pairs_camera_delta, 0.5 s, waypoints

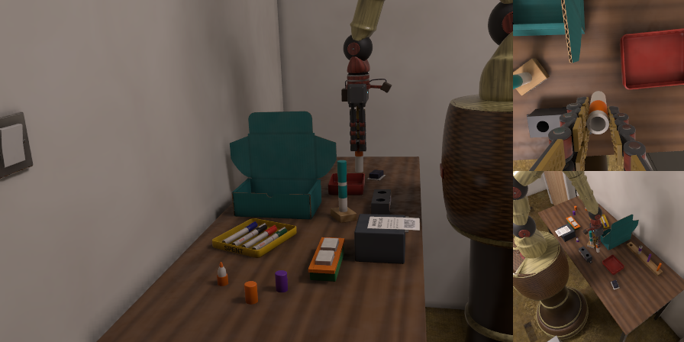R 305 -82 1577, 6 96 27, 29 -28 92, 22. Base. Camera 531, -7 -96 -26

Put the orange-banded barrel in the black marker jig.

position x=+24 y=+40 z=-131 rotation rx=-0.5 ry=+0.0 rz=-0.1 grip=-4 | base forward=+0 left=+0 turn_left=+0.0
